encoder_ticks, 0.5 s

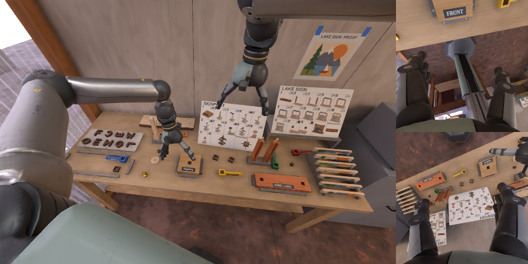R joints 133 -8 -122 69 -71 53 73, 559 48 533, 0 0 -100, 0 100 0, 126, tips 0 -75 145, 23 74 147, 0 74 147, -23 74 147. L joints 95 54 -110 101 -72 19 -129, 464 267 254, -21 -25 -94, 9 -97 24, 126, tips 0 76 145, 23 -74 147, 0 -74 147, -23 -74 147. Torso joints 927. Base. Camera 131 32 834, 64 26 -73, 37 -93 0
3567,1962,657,2838,1240,2653,2882,126,0,-75,145,23,74,147,0,74,147,-23,74,147,3128,2663,800,3196,1231,2265,575,126,0,76,145,23,-74,147,0,-74,147,-23,-74,147,927,0,0,2048

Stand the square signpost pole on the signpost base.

3567,1962,658,2838,1240,2652,2883,126,0,-75,145,23,74,147,0,74,147,-23,74,147,3265,2569,645,3186,1235,2247,598,126,0,76,145,23,-74,147,0,-74,147,-23,-74,147,927,0,0,2048
